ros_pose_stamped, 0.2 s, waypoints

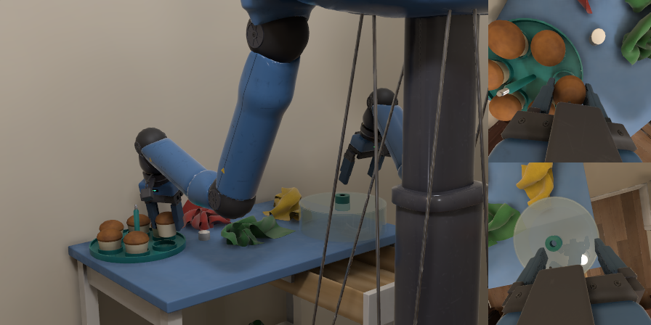R 418 -301 966, 39 0 -92, -1 -100 0, 94. L 573 203 891, 14 -22 -97, -84 -54 0, 56. Base. Camera -984 1012 1401, 81 -55 -20, -56 -83 -3
right_pose: {position: {x: 0.4175, y: -0.3009, z: 0.9660}, orientation: {x: 0.980, y: -0.003, z: 0.198, w: 0.000}}
right_gripper: {position: 0.0940}
left_pose: {position: {x: 0.5727, y: 0.2031, z: 0.8912}, orientation: {x: 0.871, y: -0.473, z: 0.115, w: 0.064}}
left_gripper: {position: 0.0560}
base: {forward: 0.0000, left: 0.0000, turn_left: 0.000}

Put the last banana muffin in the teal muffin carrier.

right_pose: {position: {x: 0.4169, y: -0.3010, z: 0.9662}, orientation: {x: 0.980, y: -0.003, z: 0.198, w: 0.000}}
left_pose: {position: {x: 0.5795, y: 0.2089, z: 0.8659}, orientation: {x: 0.872, y: -0.472, z: 0.118, w: 0.060}}
left_gripper: {position: 0.0547}
